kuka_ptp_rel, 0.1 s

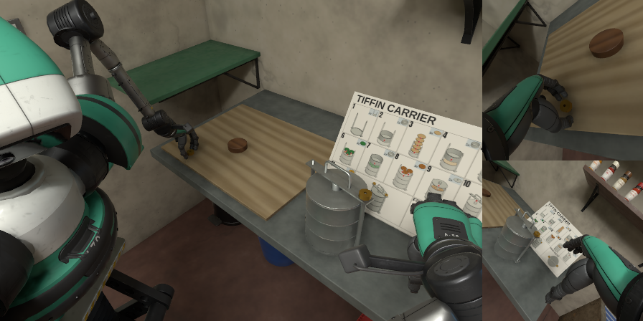R joints 84 7 -36 48 88 -75 -50, 651 38 278, 8 38 -92, 20 90 39, 96, tips 15 -12 123, 21 106 124, 4 106 125, -13 107 122, -28 104 102. L joints 36 139 -105 130 -2 -30 151, 73 614 28, 1 3 -100, -24 -97 -3, 40, tips 15 -19 124, 24 -74 126, 6 -75 126, -10 -40 66, -21 -39 59. Torso joints 236. Base. Camera 483 -313 706, -19 78 -60, 98 16 -10

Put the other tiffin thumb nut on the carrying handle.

L: PTP_REL {A1 0.01, A2 0.00, A3 0.00, A4 0.10, A5 0.01, A6 -0.11, A7 -0.02}
L: GRIP(31.6)
L: SET_thumb({thumb_x 0.0, thumb_y -4.5, thumb_z 0.0})
L: SET_index({index_x 0.0, index_y 5.0, index_z 0.0})
L: SET_middle({middle_x 0.0, middle_y 4.5, middle_z 0.0})
